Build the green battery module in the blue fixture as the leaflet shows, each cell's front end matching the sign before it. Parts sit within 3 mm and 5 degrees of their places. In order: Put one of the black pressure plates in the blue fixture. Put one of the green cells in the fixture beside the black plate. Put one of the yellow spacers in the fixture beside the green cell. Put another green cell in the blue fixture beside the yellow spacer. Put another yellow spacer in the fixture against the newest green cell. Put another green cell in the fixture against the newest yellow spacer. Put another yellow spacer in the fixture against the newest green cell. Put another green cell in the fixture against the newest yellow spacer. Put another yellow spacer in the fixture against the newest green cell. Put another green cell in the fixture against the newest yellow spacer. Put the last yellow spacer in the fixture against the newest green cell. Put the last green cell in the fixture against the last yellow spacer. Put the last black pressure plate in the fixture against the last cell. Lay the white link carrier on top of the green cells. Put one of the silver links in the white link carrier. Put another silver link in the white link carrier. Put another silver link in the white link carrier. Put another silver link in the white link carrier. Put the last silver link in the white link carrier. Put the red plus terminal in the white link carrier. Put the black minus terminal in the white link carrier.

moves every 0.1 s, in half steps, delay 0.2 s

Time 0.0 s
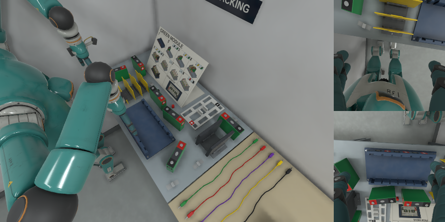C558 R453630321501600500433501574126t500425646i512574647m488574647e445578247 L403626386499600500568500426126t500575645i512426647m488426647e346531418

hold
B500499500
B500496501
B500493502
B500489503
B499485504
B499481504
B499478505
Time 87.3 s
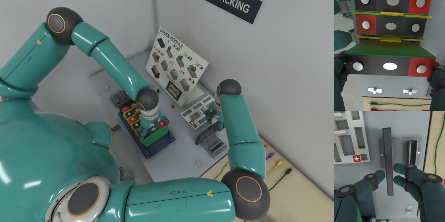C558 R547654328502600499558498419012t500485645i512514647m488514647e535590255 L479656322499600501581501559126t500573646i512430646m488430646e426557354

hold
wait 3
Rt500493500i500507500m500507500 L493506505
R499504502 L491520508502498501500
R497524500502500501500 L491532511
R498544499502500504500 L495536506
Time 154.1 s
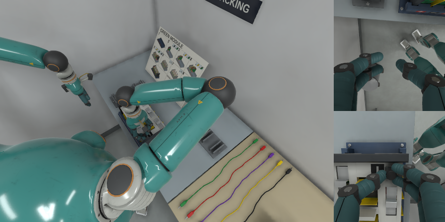C558 R469661320515598484422502437007t500488645i512512647m488511646e531585316 L397647355499600499561500420020t500519646i512482647m488482646e331558341

hold
Rt500506497i500494498
Rt500502500i500498500m500499500
R501502498t500499500i500501500m500501500
Rt500498500i500502500m500502500
Rt500497500i500504500m500504500
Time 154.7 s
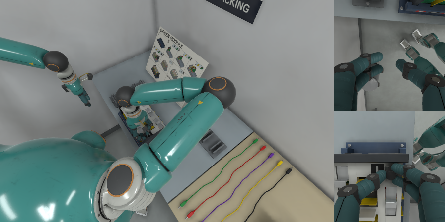C558 R469661320515598484422502437008t500487646i512512647m488511646e531585316 L397647355499600499561500420020t500519646i512482647m488482646e331559341

Rt500497500
R500496500m500504501
R500474500m500504501
R502446501m500502501
R503420500m500500501e501448477
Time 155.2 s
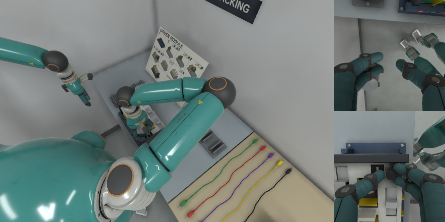C558 R469659320515597484422502438015t500483646i512516647m488515646e532584316 L397647355499600499561500420020t500519646i512482647m488482646e331559341

R503408500
R501422498
R501446498498498499500
R502472501
Rm500501500
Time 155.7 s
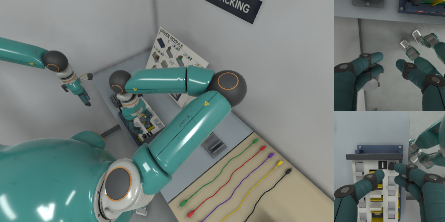C558 R470638320515598484422502437015t500483646i512516647m488515647e532572310 L397647355499600499561500420020t500519646i512482647m488482646e331558341

hold
hold
hold
R506494529503500503500 L529502485500486500500t500501500i500499500m500498501
R515488564508500507500 L559502469500470500500
R527486596512500511500 L586504456500456500500
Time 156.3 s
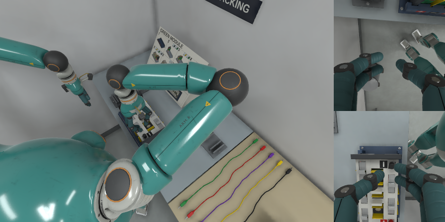C558 R470637322515598484423502437016t500483646i512516647m488516647e533572309 L399647354499600499564500423020t500519646i512482647m488482646e333558342

R532486618515500513500 L603504447501446498500i500499500e608474507
R532488627516500512500 L610504442500444500500e620472499
R531488623516500512500e498508506 L608504443500442500500e623478491
R525492599513500509500e495506509 L607508442498442499500e619486482
R517492571512500508500e496504507 L608504441500442497500e617488470
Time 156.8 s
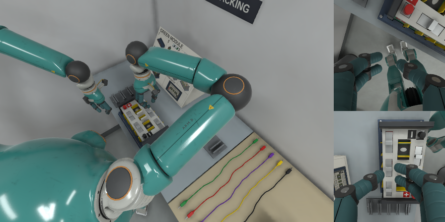C558 R478633352504600496422501437016t500483646i512516647m488516647e535575309 L426648340498600499592501461023t500520646i512481647m488480647e362552343

R510500538 L608508441501442498500
L608506443501442498500
R499498502 L605506444498444499500
L597508447498448499500
L577508458501460498500
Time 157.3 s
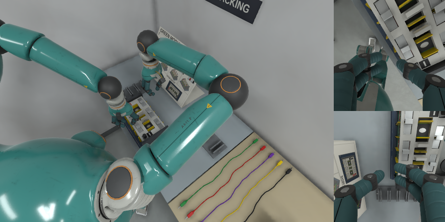C558 R481632362501600501422501437016t500483646i512516647m488516647e534576310 L458650322499600499598501519023t500520646i512481647m488480647e393552333

R500500500 L553506472501472498500
L526504486498484499500
hold
L499500502501500498500
hold
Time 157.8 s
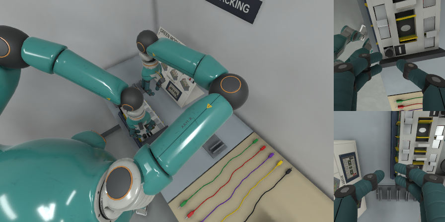C558 R481632362501600501422501437016t500483646i512516647m488516647e534576310 L468651317499600499593501537023t500520646i512481647m488480647e405554326

hold
hold
hold
hold
L500506500
L500526503499498502500
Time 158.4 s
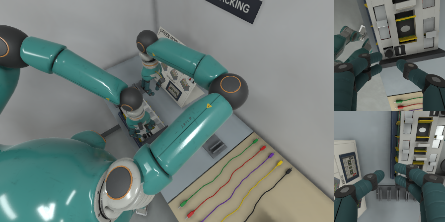C558 R481632362501600501422501437016t500483646i512516647m488516647e534576310 L468651317500600500593500536023t500520646i512481647m488480647e405554326

L500546503
L500546503499498502500
L500534500
L500518500
L500506500
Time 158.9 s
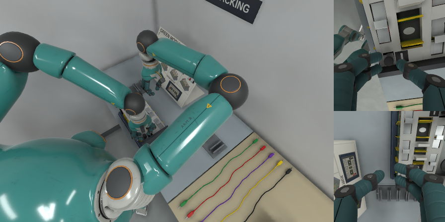C558 R481632362501600501422501437016t500483646i512516647m488516647e534576310 L468660318499600499593502538023t500520646i512481647m488480647e408559327

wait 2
Lt500495500i500505500m500505500
L499502502498498499500t500494500i500506500m500506500
L499500502t500494500m500506500
L500498500t500494500i500506500m500506500
Lt500494500i500506500m500506500
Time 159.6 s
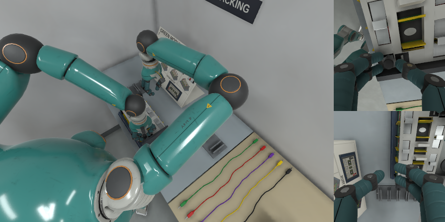C558 R481632362501600501422501437016t500483646i512516647m488516647e534576310 L468661318499600498592501538013t500515646i512485647m488485647e408560328

Lt500499499i500506499m500506499
Lt500497498i500502498m500503498
L500498500t500493497i500504498m500504498
L500484500500502500500t500488495i500505497m500505497
L500474500m500506498
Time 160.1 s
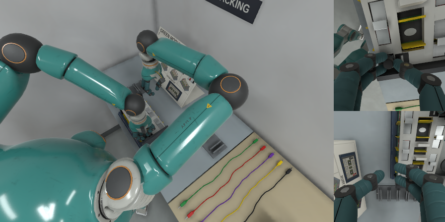C558 R481632362501600501422501437016t500483646i512516647m488516647e534576310 L468661318499600498592501538008t500514646i512489646m488488647e408560328

L500486500501502498500i500506498m500507497
L500502500t500491497m500508497
L500506500500502500500e505498494
Le505498494
hold
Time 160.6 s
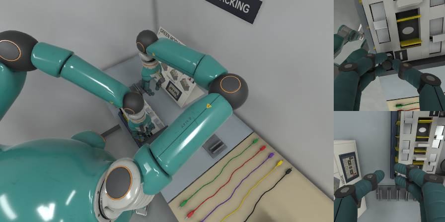C558 R481632362501600501422501437016t500483646i512516647m488516647e534576310 L468658318500600499593501537007t500512645i512489646m488488647e407558327

hold
L500502500505502504500
L503502500509504508500
L503502500512504511500
L503502500511502509500
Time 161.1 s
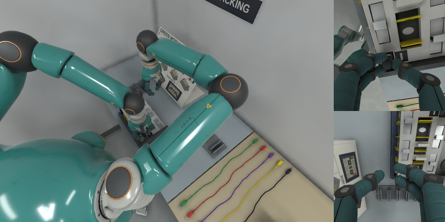C558 R481632362501600501422501437016t500483646i512516647m488516647e534576310 L468658318498600501593502535007t500512646i512489647m488488647e409558325

L500502500508502509500
L500500500505502507500
L501500498503502503500
hold
L500500500
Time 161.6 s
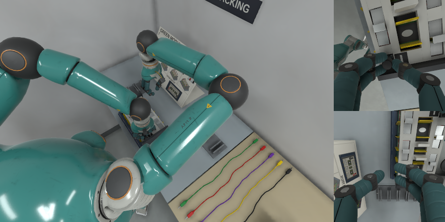C558 R481632362501600501422501437016t500483646i512516647m488516647e534576310 L468659318490599509594506533007t500512646i512489647m488488647e413558321

hold
hold
L499502502500504500500
L497502503500508500500
L499504502
L500506500
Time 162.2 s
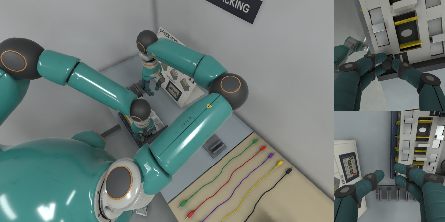C558 R481632362501600501422501437016t500483646i512516647m488516647e534576310 L468659318491599509595506530007t500512646i512489647m488488647e413558321

L501508498
L500510497
L500510497
L500508500
hold
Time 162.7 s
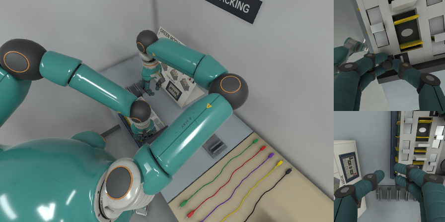C558 R481632362501600501422501437016t500483646i512516647m488516647e534576310 L468661318491599509595506530006t500511646i512488647m488488647e414559321

hold
Lt500494497i500505498m500506498
L499500502t500498499i500502499m500502499
Lt500501500i500499500m500499500
Lt500502500i500498500m500498500
Lt500503500i500496500m500497500
L500496500t500504500i500496500m500496500
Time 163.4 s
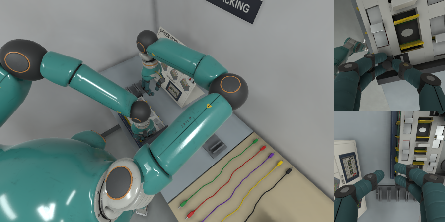C558 R481632362501600501422501437016t500483646i512516647m488516647e534576310 L468661318491599509595506530009t500513646i512487647m488486647e414559321

L500474500
L500446500t500503500i500499500m500499500
L500420500t500501500
L500408500
L500420500
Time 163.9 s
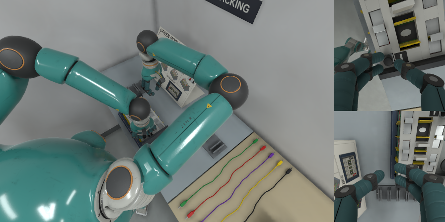C558 R481632362501600501422501437016t500483646i512516647m488516647e534576310 L468653318491599509595506530017t500517646i512484647m488483647e410554321

L500446500499500502500
L501472498
hold
hold
hold
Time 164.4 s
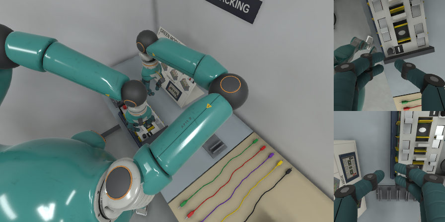C558 R481632362501600501422501437016t500483646i512516647m488516647e534576310 L468638318490599509595507530017t500517646i512484647m488483647e406549320

hold
hold
hold
hold
hold
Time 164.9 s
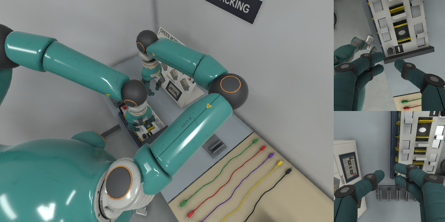C558 R481632362501600501422501437016t500483646i512516647m488516647e534576310 L468638318490599509595507530017t500517646i512484647m488483647e406549320

hold
hold
hold
hold
hold
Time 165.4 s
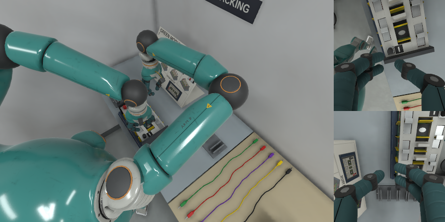C558 R481632362501600501422501437016t500483646i512516647m488516647e534576310 L468638318490599509595507530017t500517646i512484647m488483647e406549320

done
